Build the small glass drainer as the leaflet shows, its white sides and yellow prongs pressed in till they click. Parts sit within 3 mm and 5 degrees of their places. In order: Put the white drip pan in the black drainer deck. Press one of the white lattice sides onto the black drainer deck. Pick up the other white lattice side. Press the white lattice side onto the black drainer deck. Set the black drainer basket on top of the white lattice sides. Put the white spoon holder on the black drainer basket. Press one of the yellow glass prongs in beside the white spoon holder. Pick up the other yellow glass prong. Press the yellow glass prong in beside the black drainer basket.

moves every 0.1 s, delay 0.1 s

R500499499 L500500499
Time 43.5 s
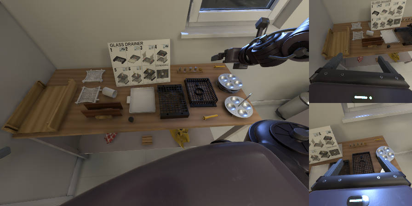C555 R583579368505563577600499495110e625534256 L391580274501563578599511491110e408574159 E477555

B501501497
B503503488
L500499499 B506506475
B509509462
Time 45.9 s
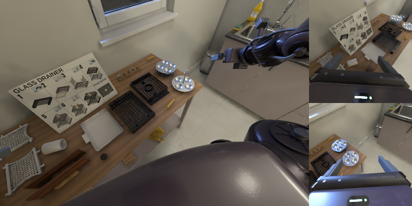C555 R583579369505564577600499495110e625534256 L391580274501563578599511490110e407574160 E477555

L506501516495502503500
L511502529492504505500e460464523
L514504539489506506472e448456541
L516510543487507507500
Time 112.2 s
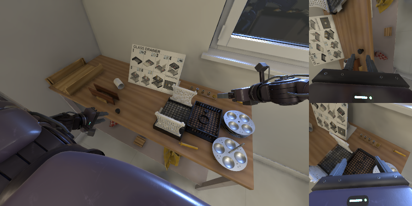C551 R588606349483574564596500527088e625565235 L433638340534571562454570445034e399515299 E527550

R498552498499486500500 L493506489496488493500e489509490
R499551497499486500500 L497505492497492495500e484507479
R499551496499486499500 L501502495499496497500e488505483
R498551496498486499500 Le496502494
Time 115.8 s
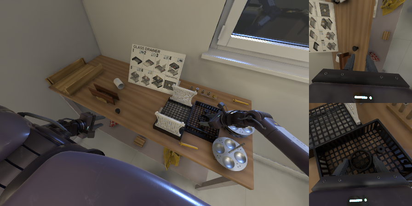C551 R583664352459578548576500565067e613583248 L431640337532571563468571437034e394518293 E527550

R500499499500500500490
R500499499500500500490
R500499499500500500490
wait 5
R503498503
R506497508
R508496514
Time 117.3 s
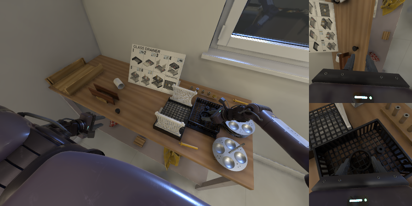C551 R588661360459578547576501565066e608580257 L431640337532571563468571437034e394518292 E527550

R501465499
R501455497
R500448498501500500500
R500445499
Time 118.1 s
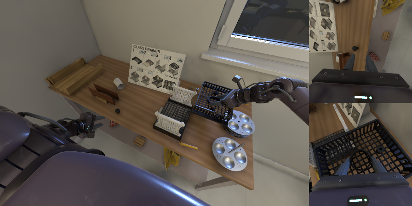C551 R588622361460578549576499564066e617563252 L431640337532571563468571437034e394518293 E527550

R500465499
R500474499
R500483499
R500491499
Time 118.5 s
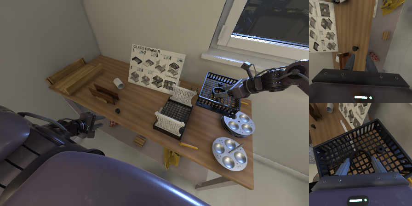C551 R588609361459577549577499564066e618558253 L431640337532571563468571437034e394518293 E527550

hold
hold
hold
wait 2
R500499497
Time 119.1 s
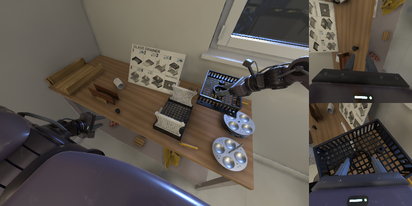C551 R588608361459577549577499564066e617558253 L431640337532571563468571437034e394518293 E527550

hold
hold
hold
R493499498
R484499497
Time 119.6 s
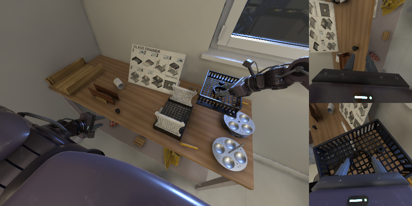C551 R587608361459577549577500564066e618559252 L431640337532571563468571437034e394518293 E527550

R472499495
R462498494
R456498494
R455499495500499500500
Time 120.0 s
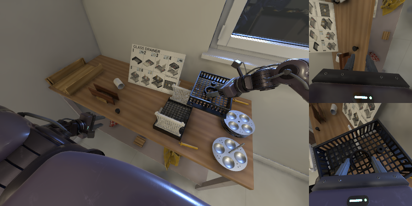C551 R569608359460577549577499564066e617561253 L431640337532571563468571437034e394518293 E527550

R455500494
R455500494 L501499499
R455502494500500500500
R456504494
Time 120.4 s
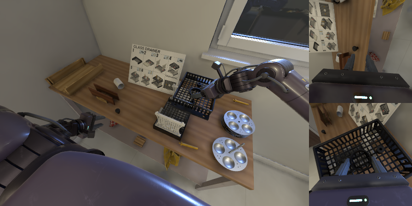C551 R551609358460578548576499565066e613563258 L431640337532571563468571437034e394518293 E527550

R459508494499499500500
R464512495
R477514496
R490513497
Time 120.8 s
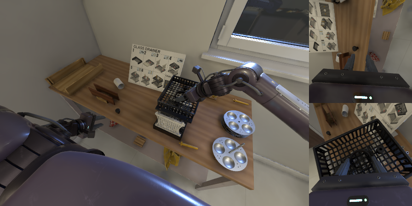C551 R536614356460578547576500565066e608566263 L431641337532571563468571437034e394518293 E527550

R499508497
R501501498
hold
hold
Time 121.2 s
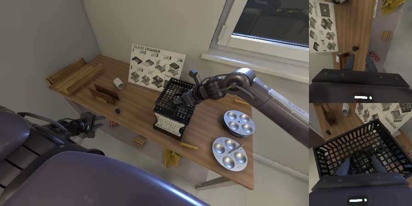C551 R535616356459578547576500565066e607567263 L431640337532571563468571437034e394518293 E527550

hold
hold
hold
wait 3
R500500499500501500500
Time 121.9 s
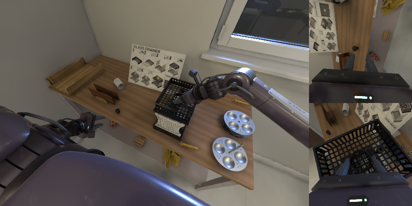C551 R535616356459578547576500565066e608567263 L431640337532571563468571437034e394518293 E527550

R500502499
R500505499
R500507499501501501500
R500509498
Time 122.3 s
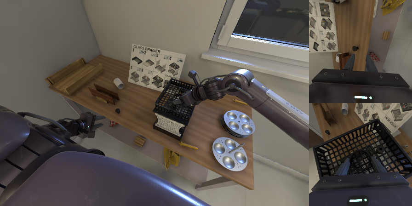C551 R535619357460578548577500564066e607569263 L431640337532571563468571437034e394518293 E527550

R501508498500500500500
R501504498
hold
hold
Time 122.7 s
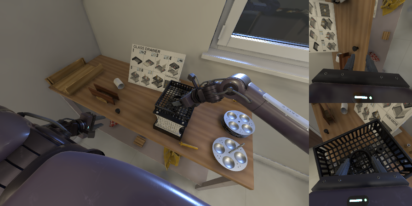C551 R535621357460578548577500564066e607570263 L431640337532571563468571437034e394518293 E527550

R500500499500500500520
hold
hold
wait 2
R501499498
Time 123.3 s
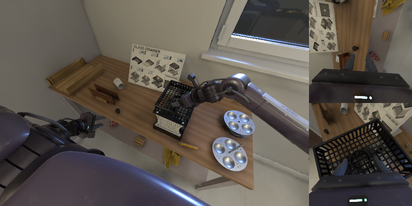C551 R535622357460578548577500564086e607570263 L431640337532571563468571437034e394518293 E527550

R501497498
R502492497
R504485495
R506477492
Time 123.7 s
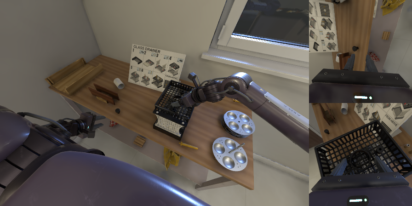C551 R536618356460578548577500564086e608568263 L431640337532571563468571437034e394518293 E527550

R506471491
R505475492
R504483494
R502491497
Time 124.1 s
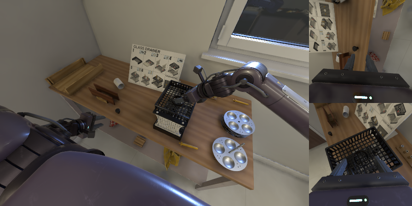C551 R538608353460578548577500564086e610564261 L431640337532571563468571437034e394518293 E527550

hold
hold
R500499498
R500498498 L500498499
R501491498 L500492501501500502500
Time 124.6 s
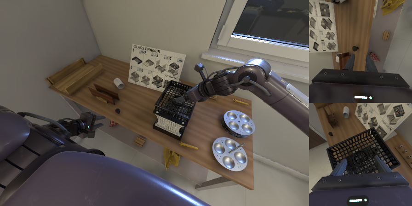C551 R538608353460578548577500564086e610564261 L431640337532571563468571437034e394518293 E527550

R502483497 L501485506502500505500
R508474492 L502482519504500508500e504486490
R516469487501501500500 L502483533505500511500e495495479
R526472481501506501500 L503487542505500513500e484510474
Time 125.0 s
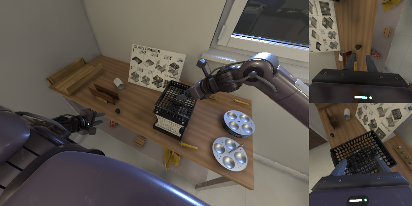C551 R541599351460578548577500564086e613559259 L432635343526571566462570440034e395513287 E527550

R533478476502511501500 L502491546505500514540e479525480
R537485473502514501500 L502495548504500515540e479536493
R538492473502516502500 L502497549503500516540e484542507
R539496474503517502500 L503498549502500516540e490543518
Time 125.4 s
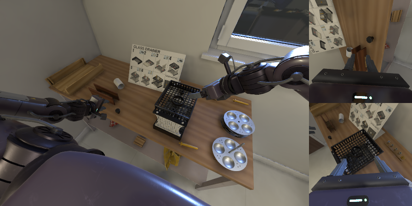C551 R555591341468576557587500550086e622559244 L433632365510570571447564445034e386527284 E527550

R539498473503517501500 L503499547501499516540
R539499472502517501500 L503499547500499516540
R540499471502517501500 L503499547500500516500
R540499471503517500500 L502500546499500516500
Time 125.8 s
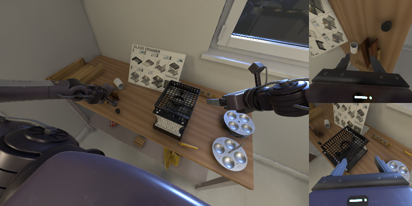C551 R572590329483573566597500525086e628559225 L434631387493569572433551446078e386546296 E527550

R539499472503515500500 L502500546498499516500
R537500473502510500500 L503501546496499516500
R534500474501505500500 L503504546495499515500
R525500480 L503510544495500515500
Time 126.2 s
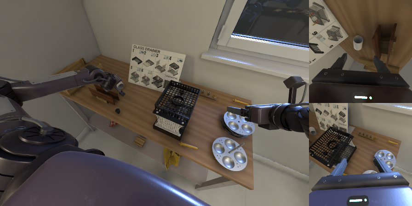C551 R589590318496570571600500506086e629557204 L435632409477568569424531443082e397567311 E527550

R516500487 L503516541495500515500
R508499493 L502525533494500514500
L501530523494499513500e540516524
L499526511495500510500
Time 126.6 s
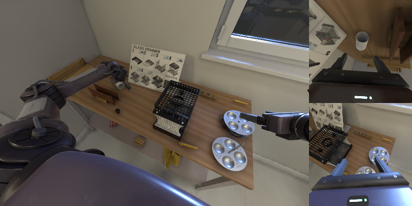C551 R595590313496570571600500506086e628555197 L436641425462568563420509441082e415577322 E527550

L498518503497500506500
L497509498499500503500
hold
hold
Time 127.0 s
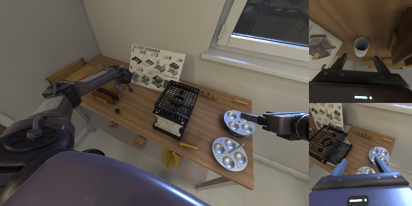C551 R594590313496570571600500506086e628555197 L436647427456567560419500441082e419579324 E527550

L500500499
hold
hold
R499500499
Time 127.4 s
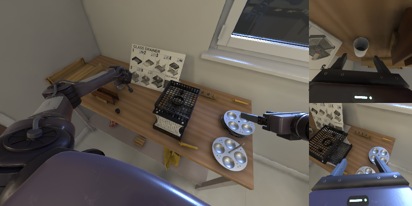C551 R595590313496570571600500506086e628555197 L436648427456567560419500441082e419579324 E527550

R499500499
hold
hold
L497506502
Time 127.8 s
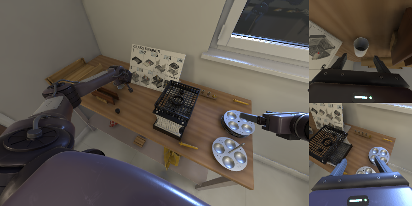C551 R594590313496570571600500506086e628555197 L436648427456567560419500441082e419579324 E527550

L494513507
L492518510
L491520511
L492518509
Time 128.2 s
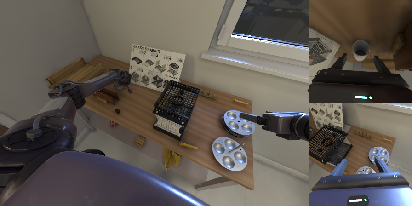C551 R594590313496570571600500506086e628555197 L432656432456567560419500441082e424581325 E527550

L493514507
L494511506
L496509505
L498505502
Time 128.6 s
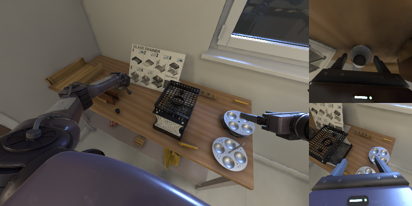C551 R594590313496570571600500506086e628555197 L430662435456567560419500441082e429583327 E527550

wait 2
L500498498500500500470
hold
L500499499
hold
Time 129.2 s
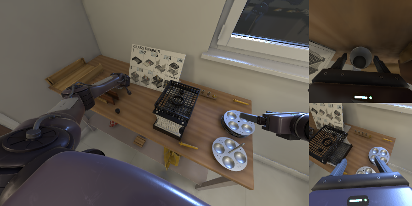C551 R594590313496570571600500506086e628555197 L429662435456567560419500441082e430584327 E527550

hold
hold
hold
hold
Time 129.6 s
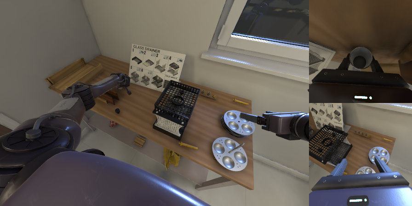C551 R594590313496570571600500506086e628555197 L430662435456567560419500441055e430584327 E527550

L500498498500500500496
hold
L499499499
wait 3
L501493498
L501485498
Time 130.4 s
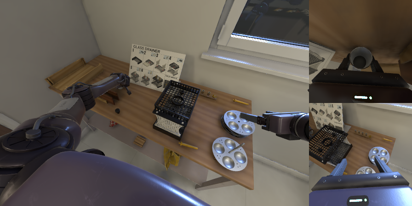C551 R594590313496570571600500506086e628555197 L429662436456567560419500441055e429583327 E527550

L499475499
L499467498e489486501
L499460498e488484501
L499455499e489485501
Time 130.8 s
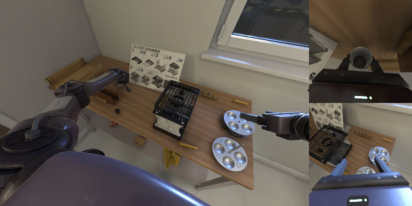C551 R594590313496570571600500506086e628555197 L430651435456567560419500441055e423578326 E527550

L500453499e491486501
L501453499e495487502
L500458498e497489502
L499465499e499492502
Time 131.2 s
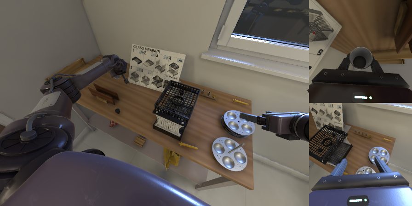C551 R594590313496570571600500506086e628555197 L430631436456567560419500441055e419572326 E527550

L500475499e500495502
L500483499e502495503
L500491498
hold
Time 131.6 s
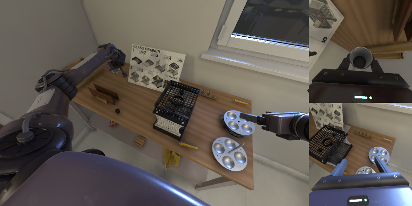C551 R594590313496570571600500506086e628555197 L429621436456567560419500441055e418570327 E527550

hold
hold
B499495506
B498486518
B497476531
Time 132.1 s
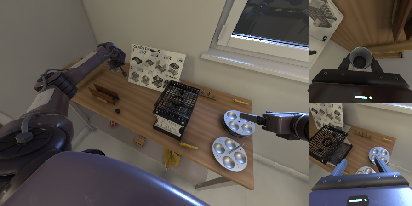C551 R594590313496570571600500506086e630555197 L430622435456567559419500441055e419570325 E527550

L503496497501500500500 B496467542
B495459551
B494452560
B494447567
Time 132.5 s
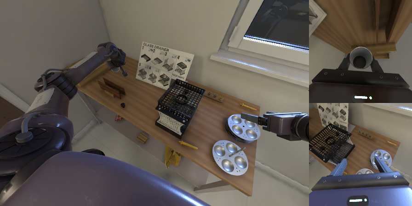C551 R595590313496570571600500506086e631555198 L430621435456567560419500441055e418570323 E527550

B494444572
B494442575
B494441576
B495442574
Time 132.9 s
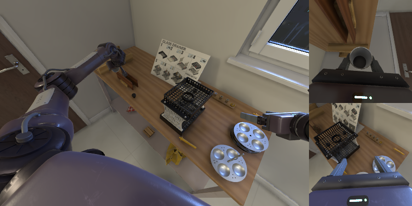C551 R595590313496570571600500506086e631555199 L430621436456567560419500441055e418570323 E527550

B495445570
B495449564
B495455557
B495463549
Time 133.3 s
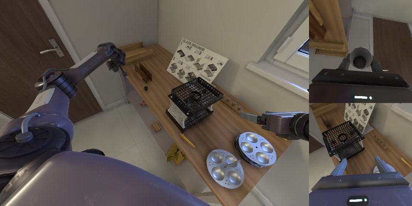C551 R594590313496570571600500506086e630556199 L429621436456567560419500441055e417570324 E527550

B496471538
B497480526
B499490514
hold
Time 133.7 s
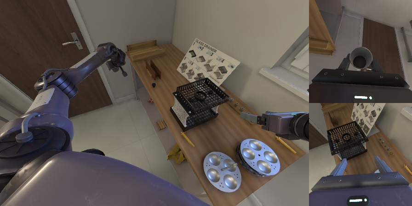C551 R594590313496570571600500506086e627556198 L429621436456567560419500441055e417570327 E527550

hold
hold
hold
hold
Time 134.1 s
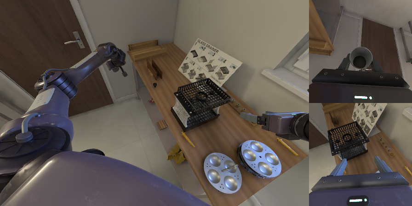C551 R594590313496570571600500506086e628555197 L429621436456567560419500441055e418570326 E527550

hold
hold
hold
hold
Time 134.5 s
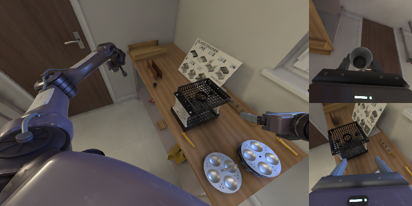C551 R594590313496570571600500506086e628555197 L429621436456567560419500441055e418570327 E527550

hold
L500489498502499498500
L501479498504498494500
L503467499506497490500
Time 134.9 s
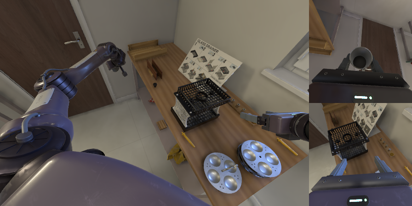C551 R594590313496570571600500506086e628555197 L429618436457567561420503440055e416569326 E527550

L506458499507496488500
L511453498508495486500
L518454497507495485500
L528458497507495485500e512492508
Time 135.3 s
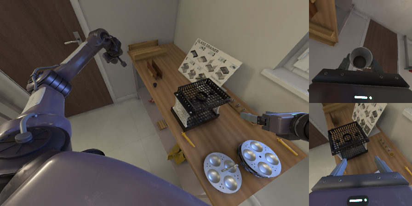C551 R594590313496570571600500506086e628555197 L433600436466568566427525437055e415566326 E527550

L537465496506494485500
L543474495506494484500
L548482495505495484500
L550489494504495484500e529518509
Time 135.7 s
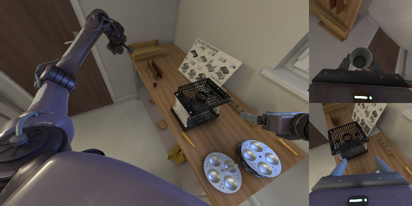C551 R594590313496570571600500506086e628555197 L450587434477568569441547434055e423566330 E527550

L550494493504495484500e534525507
L550500493503494484500e535528504
L551499494503494484500e537526502
L551499493502495484500e537526498
